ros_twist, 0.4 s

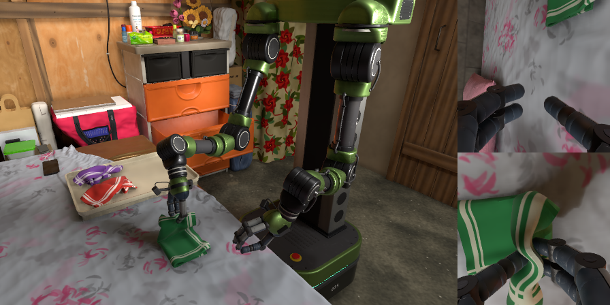R 600 -5 562, 11 -4 -99, -4 -100 4, 2, tips 0 -13 144, 12 5 146, -12 6 146. L 532 267 601, 81 -29 -52, -53 2 -85, 21, tips 0 20 145, 12 -18 147, -12 -18 147. Base. Camera 947 809 1192, -51 -75 -41, -82 57 0

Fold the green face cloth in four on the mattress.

right_twist: {linear: {x: 0.002, y: 0.071, z: -0.055}, angular: {x: -0.38, y: -0.02, z: -0.04}}
right_gripper: {position: 0.000}
right_thumb: {thumb_x: 0.000, thumb_y: 0.000, thumb_z: 0.000}
right_index: {index_x: 0.000, index_y: 0.000, index_z: 0.000}
right_middle: {middle_x: 0.000, middle_y: 0.000, middle_z: 0.000}
left_twist: {linear: {x: 0.000, y: 0.000, z: 0.000}, angular: {x: 0.00, y: 0.00, z: 0.00}}
left_gripper: {position: 0.020}
left_thumb: {thumb_x: 0.000, thumb_y: 0.000, thumb_z: 0.000}
left_index: {index_x: 0.000, index_y: 0.000, index_z: 0.000}
left_middle: {middle_x: 0.000, middle_y: 0.000, middle_z: 0.000}
cmd_vel: {linear: {x: 0.000, y: 0.000}, angular: {z: 0.000}}
